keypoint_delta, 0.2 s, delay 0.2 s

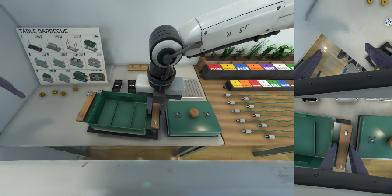R 35 370 197, 0 100 -1, 99 0 -11, 36. L -470 279 158, 0 100 0, 64 0 77, 128. Base. Head 0 55. Camera 1293, 0 82 57, 100 0 0

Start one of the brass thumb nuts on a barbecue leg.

R512476503499500500499500500 L497518528475501469525501532 B500500500
